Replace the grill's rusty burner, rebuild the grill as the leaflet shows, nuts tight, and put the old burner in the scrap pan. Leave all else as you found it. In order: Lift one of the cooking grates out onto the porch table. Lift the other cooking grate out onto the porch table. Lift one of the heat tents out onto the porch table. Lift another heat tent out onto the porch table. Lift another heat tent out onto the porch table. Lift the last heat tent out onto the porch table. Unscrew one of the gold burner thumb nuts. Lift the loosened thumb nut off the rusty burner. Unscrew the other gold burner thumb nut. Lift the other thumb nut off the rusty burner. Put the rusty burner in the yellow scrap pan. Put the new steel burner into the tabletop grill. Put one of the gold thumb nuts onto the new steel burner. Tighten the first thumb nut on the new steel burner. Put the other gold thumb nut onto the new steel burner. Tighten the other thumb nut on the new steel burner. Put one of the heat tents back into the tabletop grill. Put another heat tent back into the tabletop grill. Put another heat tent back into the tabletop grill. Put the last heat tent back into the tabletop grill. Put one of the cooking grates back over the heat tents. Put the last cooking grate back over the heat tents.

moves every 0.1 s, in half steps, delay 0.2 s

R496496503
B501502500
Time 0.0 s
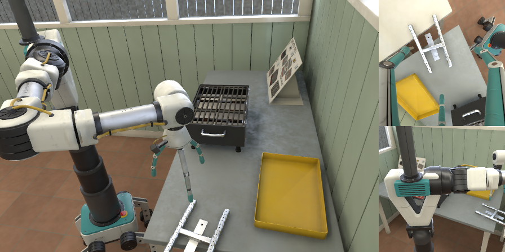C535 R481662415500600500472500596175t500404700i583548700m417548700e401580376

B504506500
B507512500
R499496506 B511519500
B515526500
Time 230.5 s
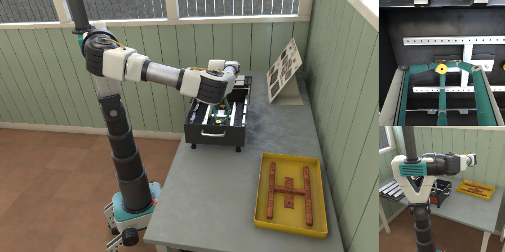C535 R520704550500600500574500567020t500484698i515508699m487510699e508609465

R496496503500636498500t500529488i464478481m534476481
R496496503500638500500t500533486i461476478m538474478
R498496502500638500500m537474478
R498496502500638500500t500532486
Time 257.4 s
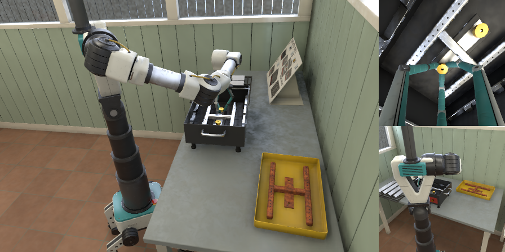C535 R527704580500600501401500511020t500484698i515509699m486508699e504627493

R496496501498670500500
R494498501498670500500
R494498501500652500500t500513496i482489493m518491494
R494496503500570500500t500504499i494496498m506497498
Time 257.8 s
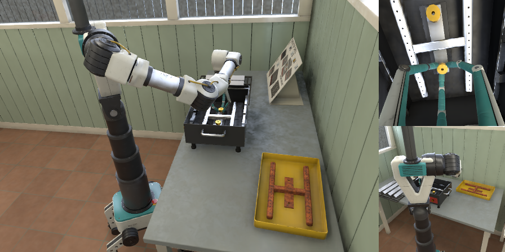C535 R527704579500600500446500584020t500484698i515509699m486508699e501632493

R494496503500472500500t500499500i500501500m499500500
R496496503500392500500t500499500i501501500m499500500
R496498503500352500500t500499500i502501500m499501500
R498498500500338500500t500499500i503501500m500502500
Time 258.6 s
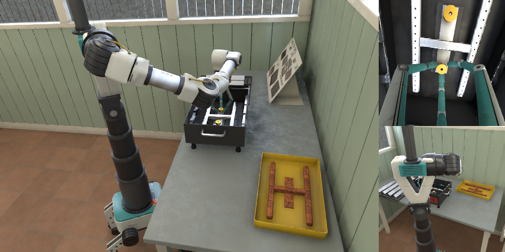C535 R526704579500600500412500547029t500480699i519512699m482510699e502630493

R498498500500330500500
R498498500500330500500t500499501m499501500
R498496500500332500500t500499501
R496496501500332500500
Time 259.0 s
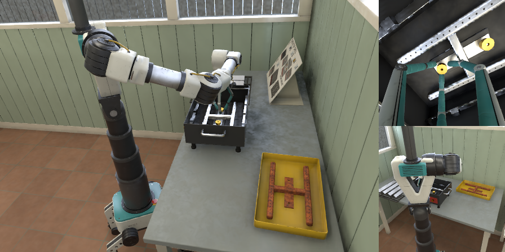C535 R526704579500600500408500460033t500478699i520512699m480511699e505625493

R498496502500332500500e506482499
R496498503500330502500
R498498502500330502500
R498498500500330502500
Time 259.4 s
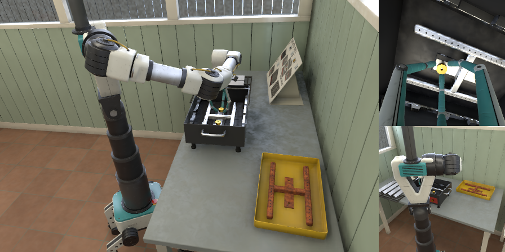C535 R527704579500600500474500404034t500477700i520512699m480511700e506621493

R498496500502332500500
R498498500500332500500
R498498500500332500500
R498498502500330500500
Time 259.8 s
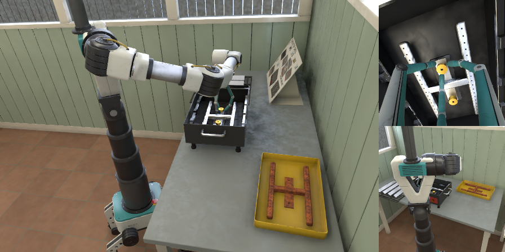C535 R526704579500600500559500419034t500477700i520512699m480511700e507618494

R496498501500330500500
R498496502500330500500
R496496501500332500500
R498498500500332500500
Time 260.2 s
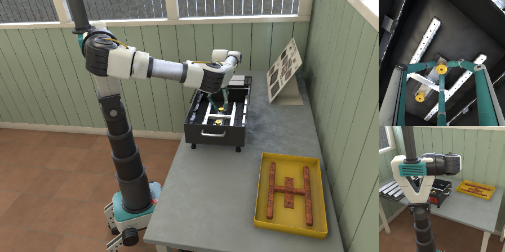C535 R527704579500600500600500496034t500477700i520512699m480511700e508614494

R496498501500340502500t500503500i498499500m503499500
R498498500500380500500t500505500i493496500m505498500
R498498500t500505500i496498500
R498498502500468500500t500505500i496498500m504497500
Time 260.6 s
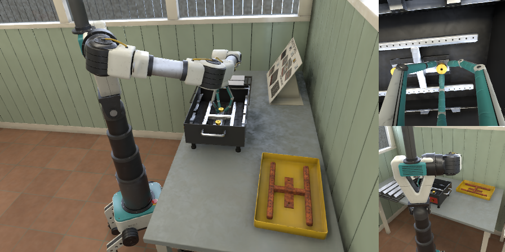C535 R526704579500600500567500574030t500479700i519511699m481511699e509611494

Rt500501500i499499500m501499500
Rt500508497i490493496m510495496
Rt500515494i481488492m519490492
Rt500520492i476485489m525487489
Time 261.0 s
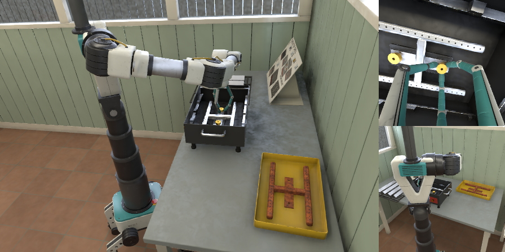C535 R527704579500600500550500587024t500482700i516510700m483509700e510611494

Rt500519493
Rm523487490
Ri477485490
hold
Rt500512496i485489494m516491494
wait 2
R496496501500550500500
R496496501500600500500
R496496501500642500500
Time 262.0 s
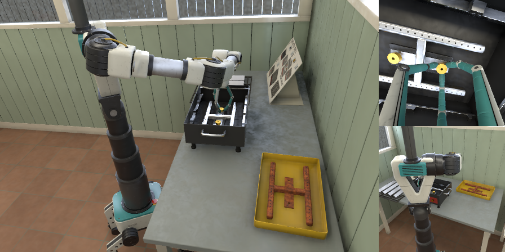C535 R527704579500600500550500587021t500483699i514509699m485509699e510611494

R496496503500660500500e494522499
R496496503498666500500
R496496503498668500500t500515495i481488492m518489493
R496496503500670500500t500517494i479487491m520487491
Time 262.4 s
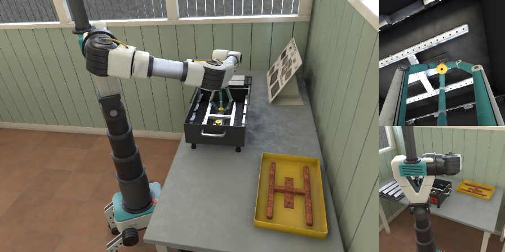C535 R527704579500600500594500534021t500483699i515508699m486509699e509612494

R496496503500670498500t500519494i476486490m523486490
R498496502500670498500t500518494
R498496502500670500500
R498496502500668500500i477485490
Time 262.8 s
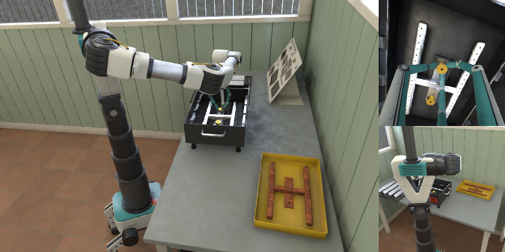C535 R526704579500600500585500447021t500483699i514509699m486509699e508616494

R498496502500668500500
R498496502500668498500
R498496502500670498500e489528498
R498496502500670500500
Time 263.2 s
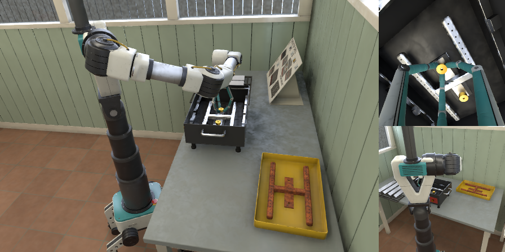C535 R526704579499600500512500401021t500483699i514509699m486510699e507618493

R498496502500670500500
R498496502500670500500m522484490
R498496500498670500500
R498496500498670500500
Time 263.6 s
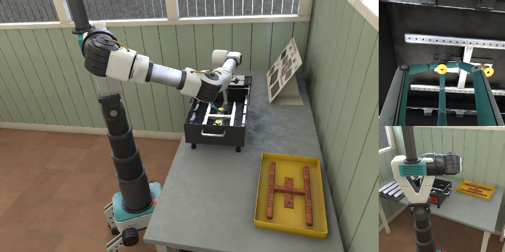C535 R526704579500600501430500429021t500483699i514509699m486510699e505623493

R498496500498668500500
R498496500500668498500
R498496500500668498500
R498496500500670498500
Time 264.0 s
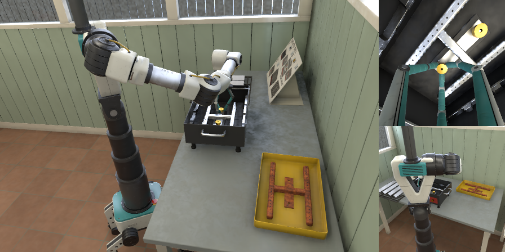C535 R526704580499600500401499511021t500483699i515509699m485508699e504627493

R498496500500670500500m523487490e481536505
R498496500500670500500
R498496500500654500500t500513496i482488493m517490494
R496496501500570500500t500505499i494496498m506496498
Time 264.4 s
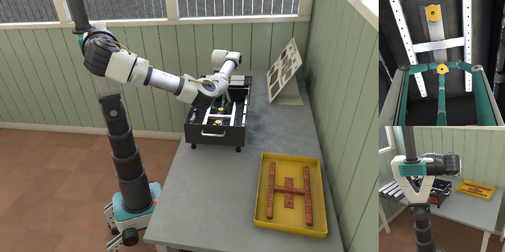C535 R527704579500600500446500584021t500483699i515508699m486508699e501631493

R496496501500472500500t500499500i500501500m499500500
R496498501500392500500t500499500i501501500m499500500
R498498500500352500500t500499500i502501500m499501500
R498498500500338500500t500498500i502500500m499501500
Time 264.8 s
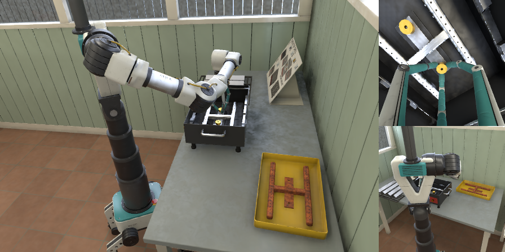C535 R527704579500600500476500597024t500481699i516510699m484509699e499635494

R498498500500334500500t500498500i502500500m498501500
R498498500500332500500
R498498500500332500500t500499500i502501500m498501500
R498498500500330500500t500499500m498501500
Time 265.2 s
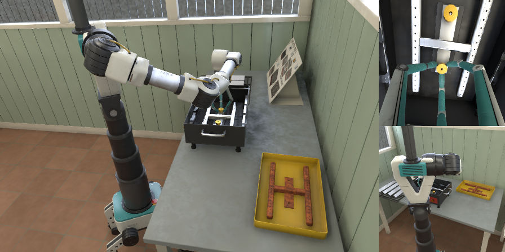C535 R526704579500600500412500547029t500479699i518510700m482510699e502629493

R498498500500330500500t500498500
R498498500500330500500m499501500
R498498500500332500500
R498496502502332500500
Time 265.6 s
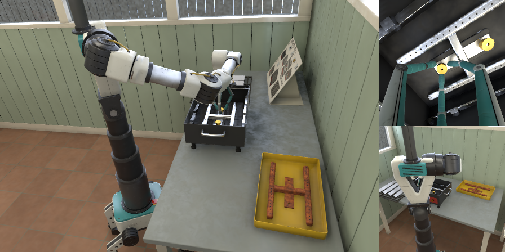C535 R526704579500600500408500460033t500477699i520511700m480511699e505625493

R498496502502332500500e508482499
R498496500500330500500
R496498501500330500500
R496498503500330500500
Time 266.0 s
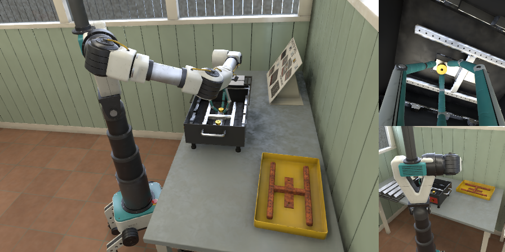C535 R527704579500600500474500403033t500477699i520511700m480511699e506620493

R496498503500332500500
R496498503500332500500
R498498500500332500500
R498498500500330502500
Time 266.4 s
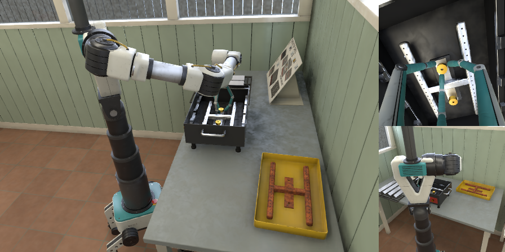C535 R526704579500600500559500420033t500477699i520511700m480511699e508617494

R498498500500330502500
R498496500500330500500
R498498500500332500500
R498498500500332500500
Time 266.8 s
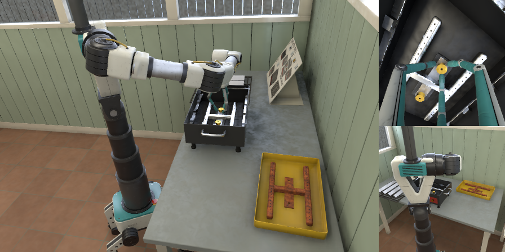C535 R526704579500600500600500496033t500477699i520511700m480511699e509614494

R498498502500340500500t500502500i497499500m502499500
R498498502500380500500t500508500i496498500m507496500
Rt500509500i496497500m504498500
Rt500504500i496497500m504498500
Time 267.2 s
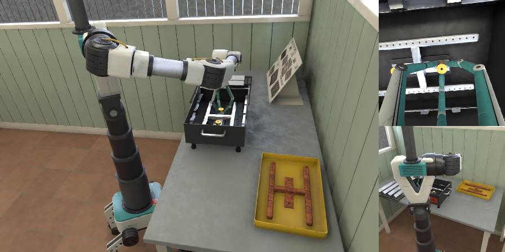C535 R527704579500600500567500574030t500478699i518511700m481511699e509611494

R498496500500490500500t500501499i499499499m502499499
R498498500t500508497i491494496m511494496
R498498500t500516494i482489492m520489492
Rt500521493i476486490m525486490
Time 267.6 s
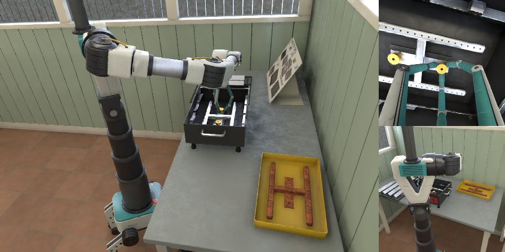C535 R527704579500600500550500587024t500482699i516510699m484509700e510611494

Rt500520493
Ri478485490m523485490
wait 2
R498496500500550500500
R498496502500600500500
R498496502500642500500e493522497
R496496503500658500500
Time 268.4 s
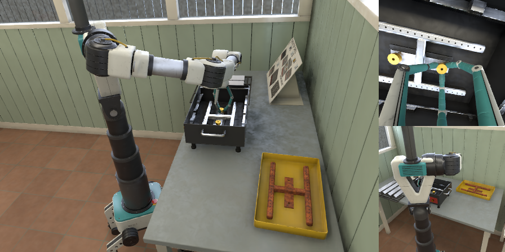C535 R527704579500600500553500585020t500483699i514509699m486509699e510611494

R496496503500666500500m521484490
R496496503500668500500
R496496503500668500500
R498496502498668500500
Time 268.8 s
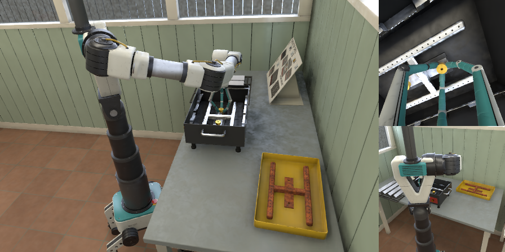C535 R527704579500600500597500523020t500483699i515509699m486509699e509614494

R498496502498670500500
R498496502498670498500
R498496502500670498500
R498496502500670498500
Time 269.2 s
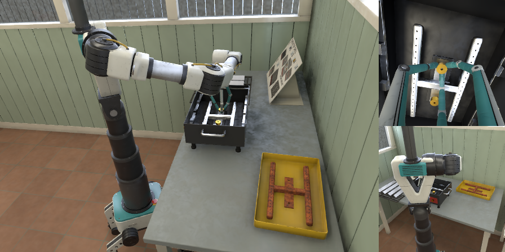C535 R526704579499600500579501438020t500483699i514509699m486509699e508616494

R498496502500670498500
R498496502500670500500t500519494i479484491m522483490
R498496502500668500500
R498496502500668500500
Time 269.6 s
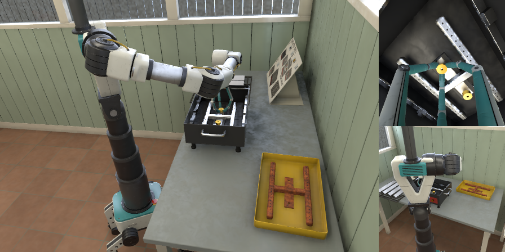C535 R526704579500600500501500400020t500484699i514509699m486509699e507619493

R498496502500668498500e487530498
R498496502498670498500
R498496502498670500500
R498496500500670500500
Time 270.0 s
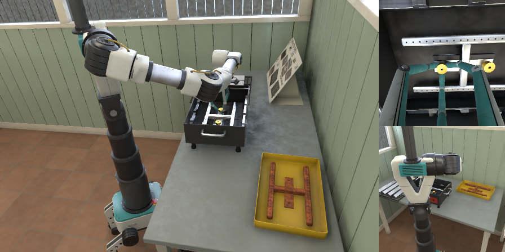C535 R526704579499600501422500437020t500484699i514509699m486509699e505623493

R498498500500670500500
R498496500500668498500m520482490
R498496500498668500500
R498496500498668500500
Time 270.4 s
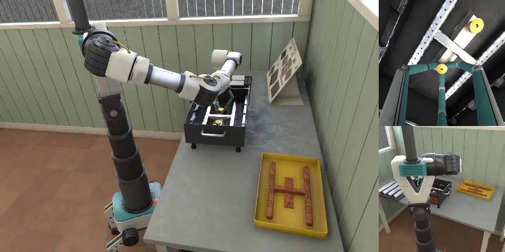C535 R526704580500600501402500522020t500483699i515508699m486509699e503628493

R498496500500670500500
R498498500500654500500t500515495i483489493m516487493
R498498500500570498500t500505499i494496498m505495498
R498498500500472500500t500499500i501500500m499500500
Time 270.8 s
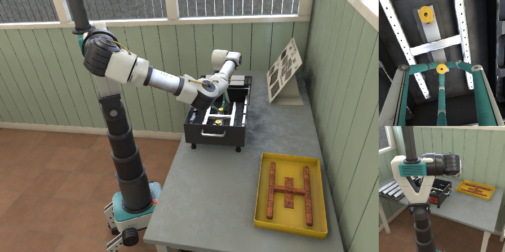C535 R526704580500600500456500590020t500483699i515508699m486508699e501632494

R498496500500392500500t500499500i501500500m499500500
R498496500500354500500t500499500i502500500m499501500
R498498500500338500500t500498500i502500500m499502500
R498498500500334500500t500497500i503501500m497502500
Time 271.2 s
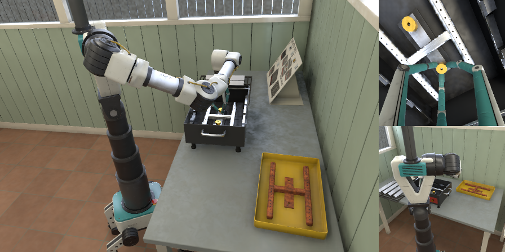C535 R527704580500600500468500595025t500481699i516510699m484508699e500633494

R498500500500332500500m497502500
R498498500500332500500e512476498
R498498500500330500500
R498496500500330500500t500499500
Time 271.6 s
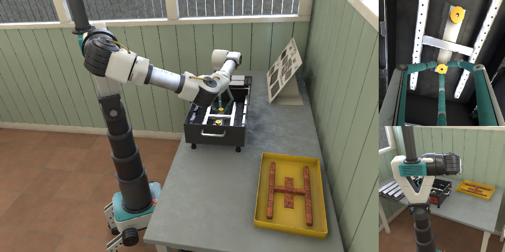C535 R526704579500600500412500547030t500478699i519511699m482510699e503628493

R496498501500330500500m499500500
R498498500500332500500
R496498503502332500500
R498498502502332500500
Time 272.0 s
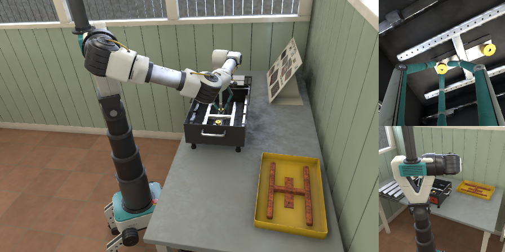C535 R527704579500600500413500450033t500477699i520511700m480511699e505624493

R498498500500330500500
R498498500500330500500
R498496500500330500500
R496498503500332500500
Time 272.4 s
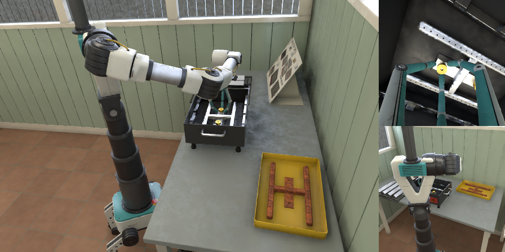C535 R527704579500600500485500401033t500476699i520511700m480511700e507620493

R498498502500332500500
R496498501500332500500
R496498501500330500500
R498496500500330500500
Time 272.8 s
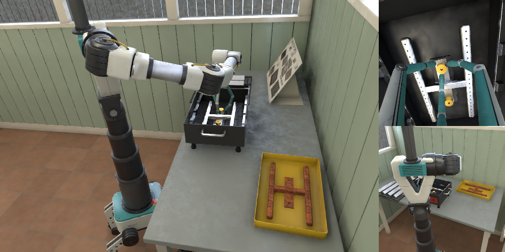C535 R527704579500600500559500419033t500476699i520511700m480511700e508616494

R498496500500330500500
R498498502500332500500
R498498502500332500500
R498498500498340500500t500503500i498499500m503499500
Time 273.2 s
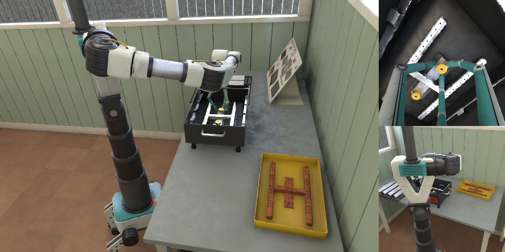C535 R527704579500600500600500508033t500476699i520511700m480511700e509613494

R498498500498380500500t500508500i496498500m505498500
Rt500505500i496498500
R496498503500468500500t500505500i496498500m504497500
Rt500500499i500499500m504497500
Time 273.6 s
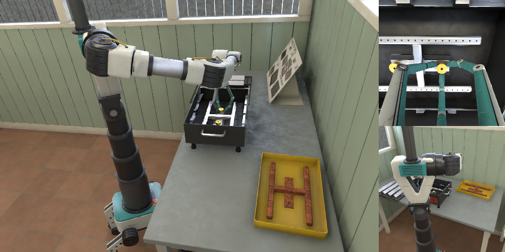C535 R527704579500600500561500579027t500480700i518510699m482510699e510611494

R498498500t500504499i496497499m504498499
R498498500500500500500t500512496i488492495m513493495
Rt500516495i483489493m518491493
Ri483489493
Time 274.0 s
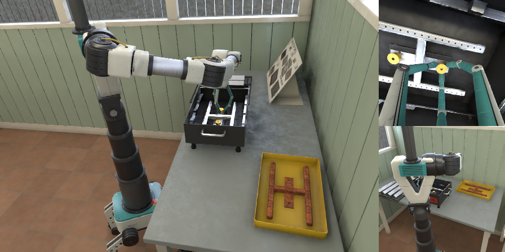C535 R527704579500600500549500587024t500481700i516510700m484509700e510610495

Rm517490493
Ri483488493
Rt500515495m518489493
hold
Rt500516495i482487492m518489492
Rm519488492
R498496500500506500500t500520493i477484489m523486489
R498496500500540500500t500528489i467478483m534480483e498512498
R498496500500580500500t500530487i465477481m536478481
R498496502500612500500t500531487i464477480m536477480
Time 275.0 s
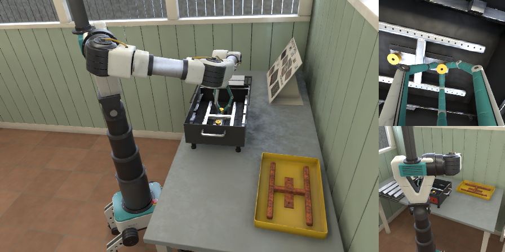C535 R527704579500600500551500586020t500483699i514509699m486509699e510610494

R496496503500628500500i462477479m535475480
R496496503500634500500t500532487i461477479
R496496503500636500500t500532486i461476478m536474479
R498496502500636500500
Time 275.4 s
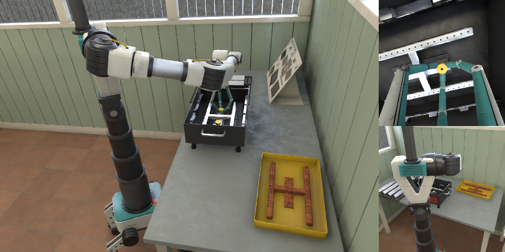C535 R527704579500600500589500546019t500484699i514509699m488510699e509612494

R498496502500638500500t500533486i461475478m537474478
R498496502500638500500
R498496502498638498500
R498496502498636498500
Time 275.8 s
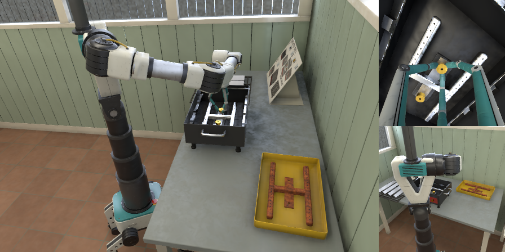C535 R527704579499600500599501484019t500484698i514509699m487509699e509614494

R498496502500636500500m537473478
R498496502500638500500
R498496502500638500500
R498496502500638500500e491522497
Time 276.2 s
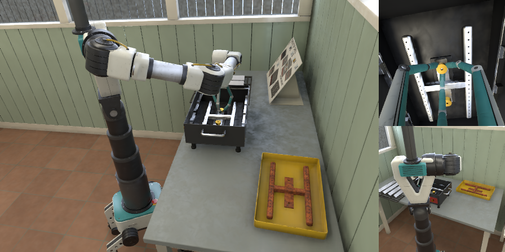C535 R526704579499600500556500417019t500484698i514509699m487509699e508616494

R498496502500638498500
R498496502500636498500m537472477
R498496502500636498500
R498496502500632500500
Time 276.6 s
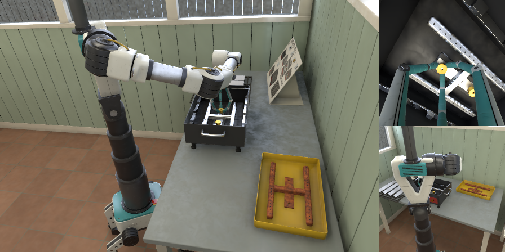C535 R526704579499600500486500401019t500484698i514509699m487509699e507619493

R498496502500630500500
R498496502500626500500
R498496502498624500500t500532486m536471477
R498496502498624500500
